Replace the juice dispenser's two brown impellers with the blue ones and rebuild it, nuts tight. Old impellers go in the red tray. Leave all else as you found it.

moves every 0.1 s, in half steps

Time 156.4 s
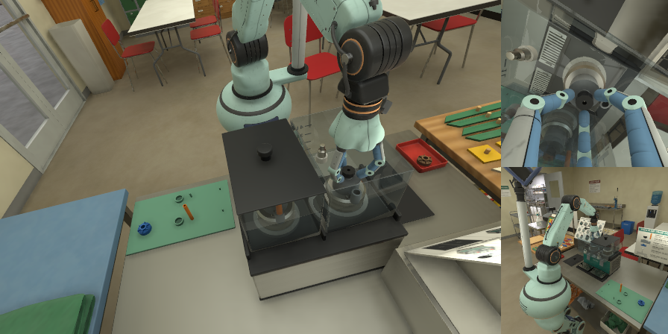C545 R537604341500600500528500404035t500474647i522513646m477512647e506508416

R500500500502382500500
R500500498500382500500
R500500500500382500500
R500500500500382502500
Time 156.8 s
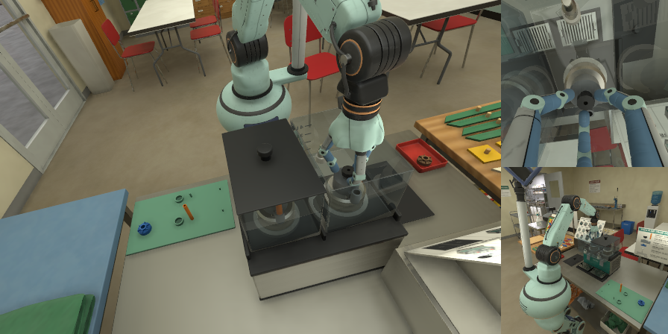C545 R537604341500600500593500462035t500474647i522513646m477512647e506508416

R500500500500382502500
R500500500500382500500
R500500500500382500500
R500500500500382500500
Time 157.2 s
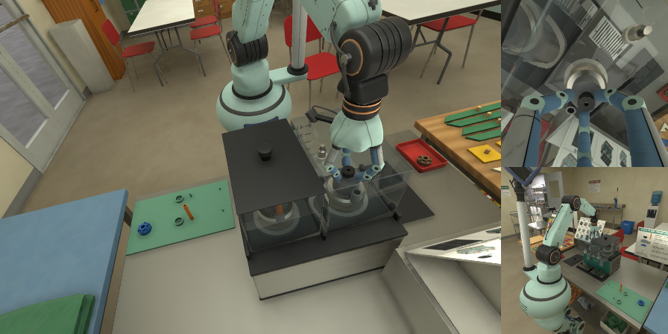C545 R537604341500600500592500539035t500474647i522513646m477512647e506508416

R500500500500382500500
R500500500500380502500
R500500500500382502500
R500500500500384500500
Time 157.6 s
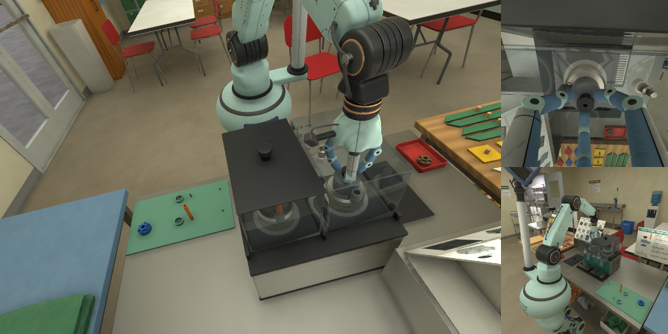C545 R537604341500600500516500599035t500474647i522513646m477512647e506508416

R500500500500408500500
R500500500500456500500
R500500500
hold
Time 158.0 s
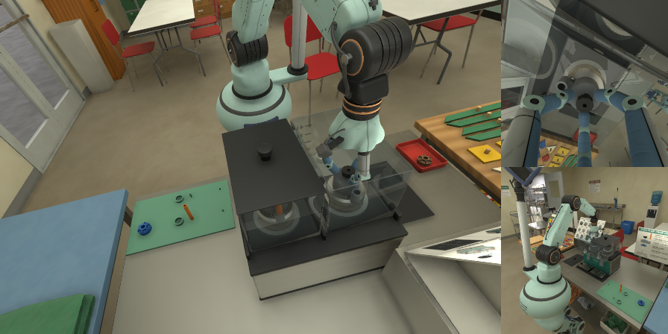C545 R537604341500600500486500599035t500474647i522513646m477512647e506508416

hold
Rt500505500i497498500m505498500
hold
Rt500505500i497498500m505498500
Rt500505500i497498501m500500499
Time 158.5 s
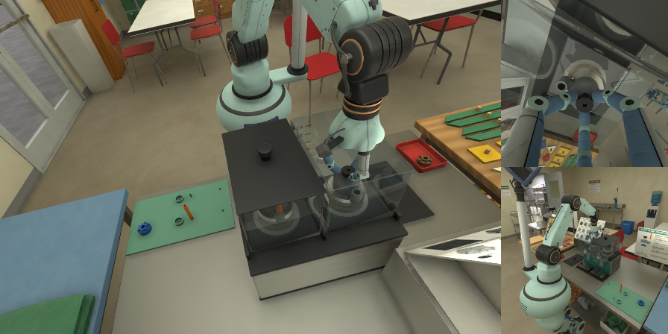C545 R537604341500600500486500599027t500480647i519511646m480511647e506508416

Rt500505500i497498500m499500499
Rt500503500i496498500
Rt500499500i495497500
Rt500503499i497498499m503498499
Rt500509496i492495495m509495496
Rt500510496m510495496
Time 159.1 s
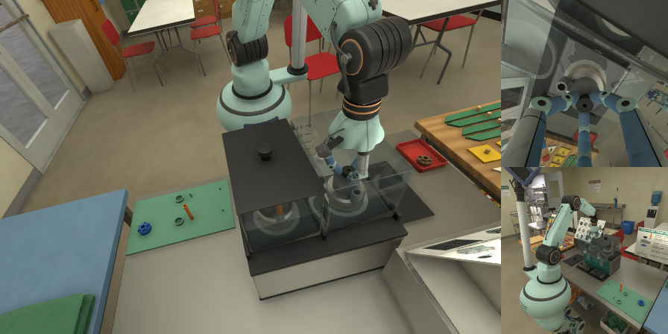C545 R537604341500600500486500599023t500482647i515509647m480511646e506508416

R500500500500528500500t500510496i491494495m511494496
R500498502500574500500i490493494m511494495
R500498502500606500500t500510495i489494494
R500500500500616500500t500512494i486494493m511492494
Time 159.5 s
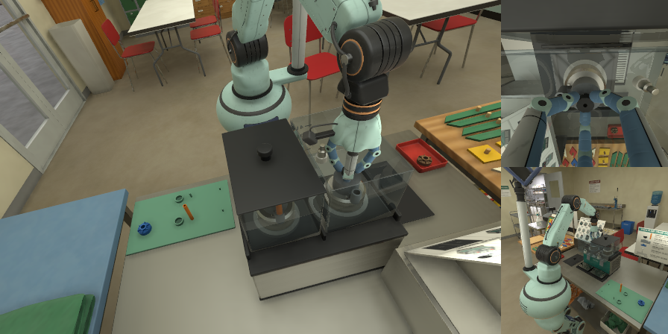C545 R537605341500600500544500590022t500483646i516508646m482512646e506508416

R500500500500618500500t500513494i484493492m512490494
R500498500500618500500t500513494i483492491m512489493
R502498498500618500500
R502498498498620498500m512489493
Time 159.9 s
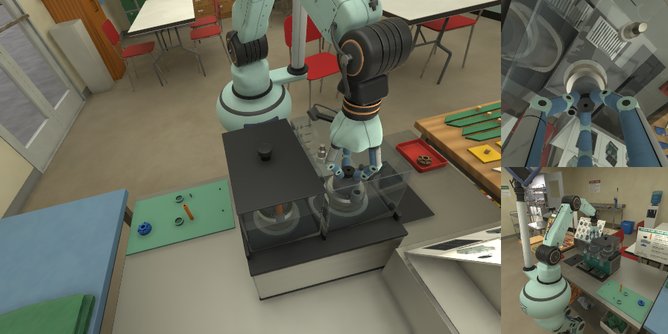C545 R537605342499600501598500522021t500483646i517508646m483512645e506509416

R502498498498618498500i483493491
R501500496500618500500
R501500494500616500500
R501498494498618500500i482493491m510489494
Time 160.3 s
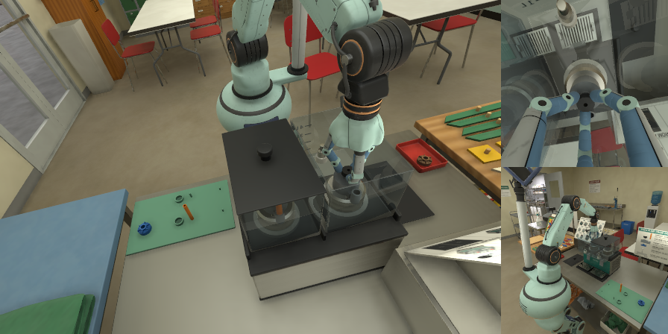C545 R537605342500600501578501438021t500483647i517508646m483511645e506508416

R499498494498618500500
R499500494498620498500
R497500494498620498500
R497498494498618500500
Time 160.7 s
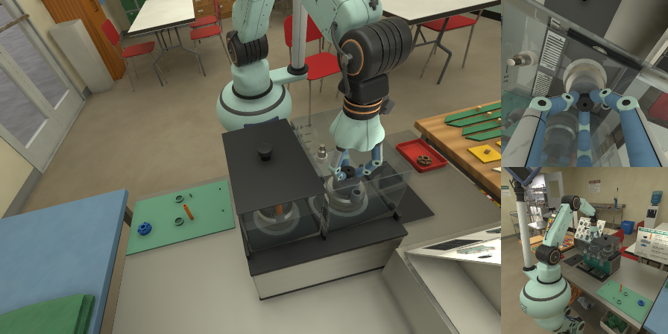C545 R537605342500600500500500400021t500482647i517508646m483510645e506508416

R497500494498620500500
R495500495498620500500
R495498495500620500500
R495500497500616500500
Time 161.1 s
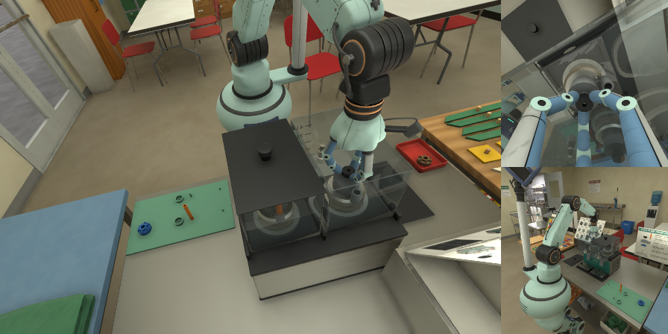C545 R538605342500600501422500438021t500482647i516508646m481508646e506509416

R493500497498618500500
R494500499498618500500t501515493m512493494
R494500499500620500500
R494500499500618500500
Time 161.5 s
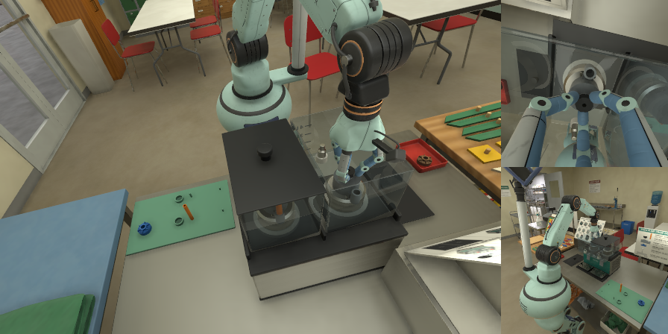C545 R537605341501600500402501522021t500482647i515508646m481508646e506508416

R496500501500616502500
R496500501500620502500i486492492m514494494
R496500501500592500500
R496500501500544500500
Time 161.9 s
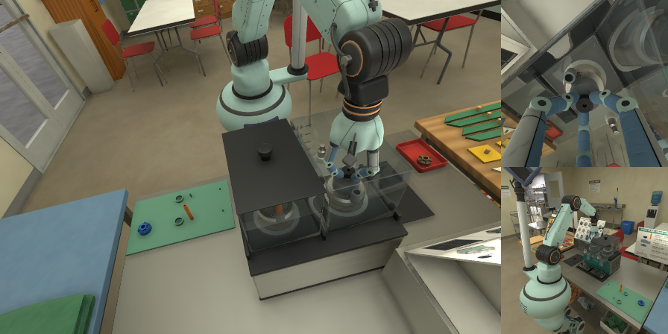C545 R537605341500600500443500582021t500482647i515508646m481509646e506508416

hold
hold
R498500502500494502500t500511495i489494494m510494495
R498500502500484502500t500504498i496498498m504498498
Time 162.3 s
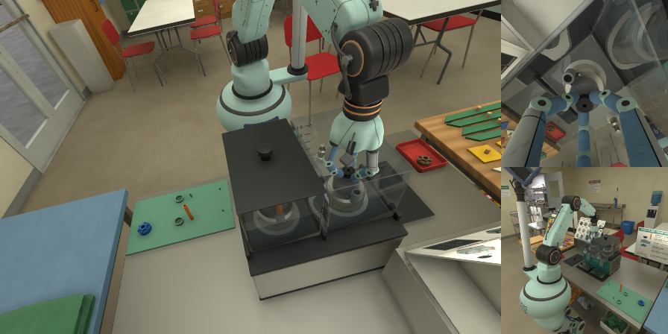C545 R537605341500600500443500582022t500482647i515509646m481509646e506509416

R498500500500448500500t500499500i501500500m499501500
R498500500500410500500t500497500i503501500m498502500
R498500500500390500500t500495500i504502500m497503500
R500500500500382500500t500493499i506503500m496504500
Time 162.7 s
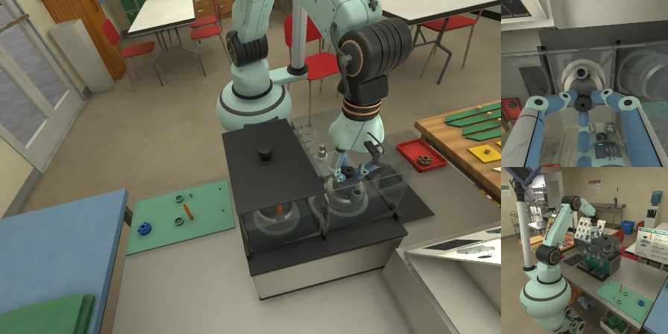C545 R537605341500600500408500538028t500478647i518510646m478511646e506508416

R500500500500382500500m499502500
R500500500500382500500t500498500m501501500
R500500500500382502500
R500500500500384502500
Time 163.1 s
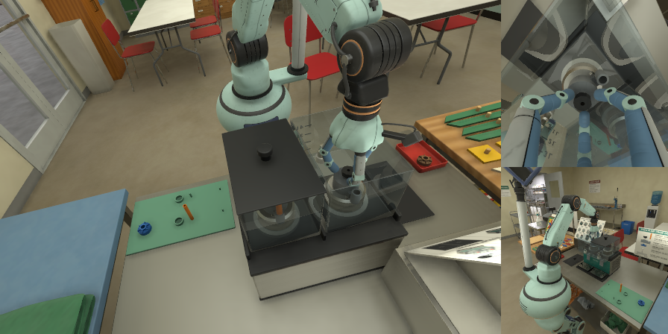C545 R537605341499600500418499442036t500474647i522512646m477513646e506508416

R500500500502382500500
R500500500502380500500
R500500500500384500500
R500500500500384500500
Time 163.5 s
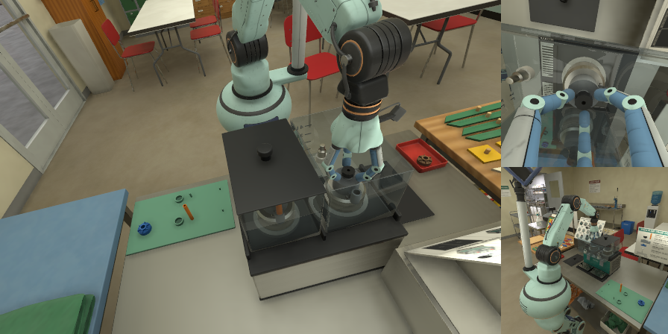C545 R537605341500600500495500400036t500474647i522512646m477513646e506508416

R500500500500382500500
R500500500500382500500
R500500500500384502500
R500500500500382502500
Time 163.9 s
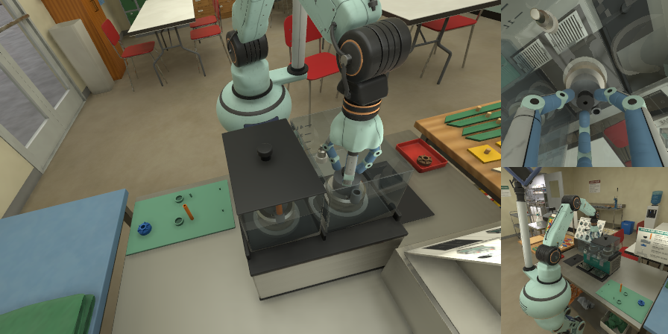C545 R537605341500600500574500433036t500474647i522512646m477513646e506508416

R500500500502380502500
R500500500502382500500
R500500500500384500500
R500500500500382500500
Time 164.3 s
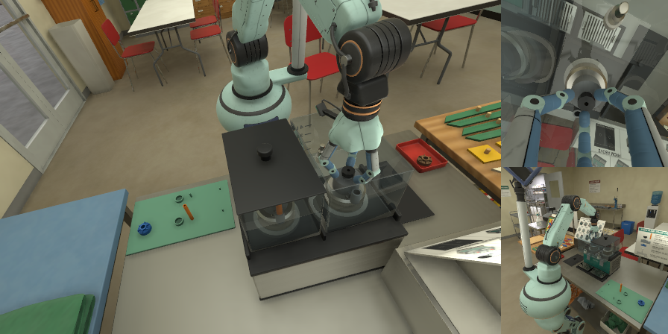C545 R537605341500600500600500505036t500474647i522512646m477513646e506508416

R500500500500380500500
R500500500500382500500
R500500500500384500500
R500500500500382502500
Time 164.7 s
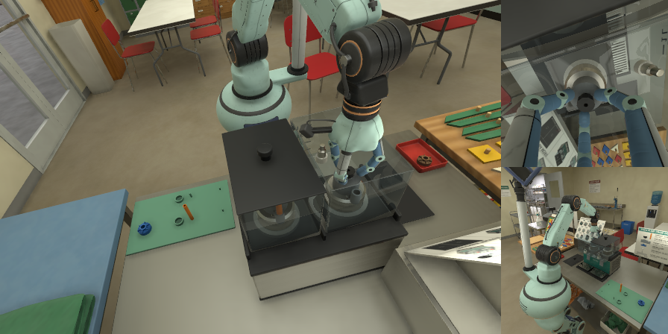C545 R537605341500600500549500587036t500474647i522512646m477513646e506508416

R500500500500382502500
R500500500500390500500
R500500500500432500500
hold
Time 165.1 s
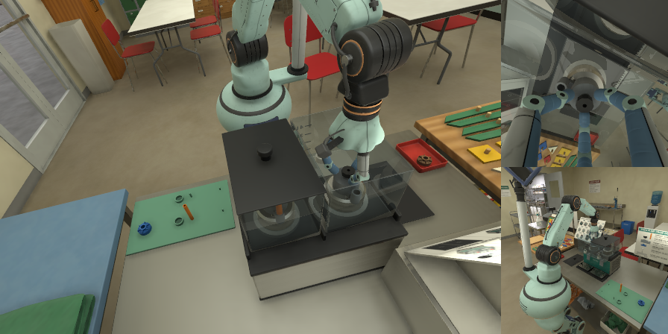C545 R537605341499600500486500599036t500474647i522512646m478513646e506508416

hold
hold
Rt500505500i496498500m503498500
hold
Rt500505500m503498500
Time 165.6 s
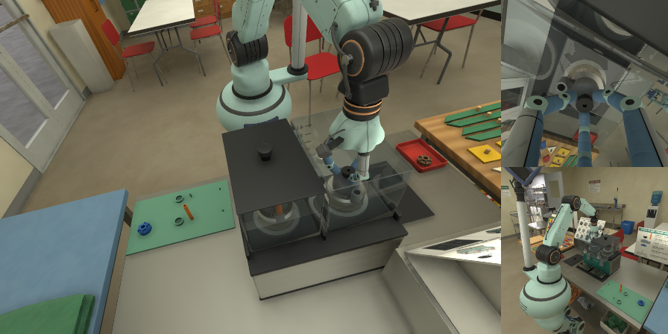C545 R537605341499600500486500599029t500479647i519511646m479512646e506508416

Rt500505500i496498500m499500500
Rt500505500i496498500
Rt500505500i496498500
Rt500502499i498499499m503499499
Rt500507497i492495496m509495497
Rt500511494i486491492m515492493
Rm513492494
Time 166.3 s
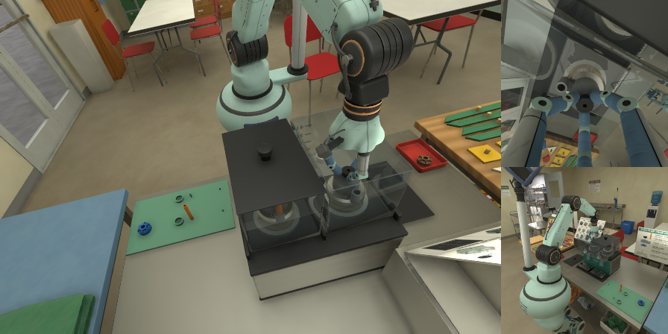C545 R537605341499600500487500599023t500483647i516509646m480511646e506509416

R500500500500526500500t500509496i490494495m510494496
R500500500500574498500t500508496
R500500500500606498500
R500500500500616500500t500509496i488493494
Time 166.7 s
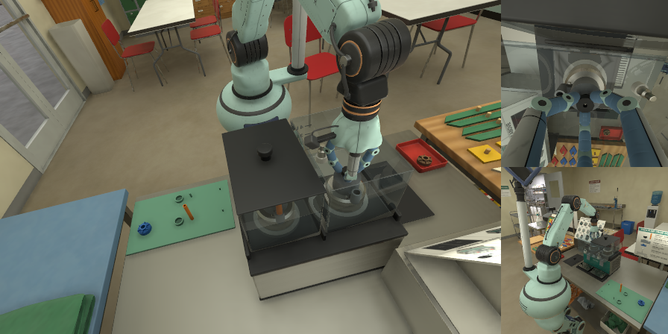C545 R537605341500600500533500594022t500483646i516509646m481512646e506508416

R500500500500620500500t500510495i486492492m511492494
R500500500500618500500t500511495i485491492m512490494
R500500498500618500500t500512494i483491491m512490493
R502500498500618500500
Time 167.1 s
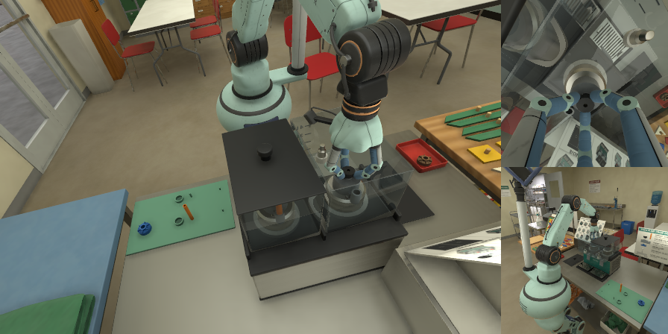C545 R537605342500600500594500534022t500484646i517508646m482512646e506508416

R501498496498620500500i484492491
R499498496498620500500
R499500496498618500500
R499500496500620500500i482493491m510490494
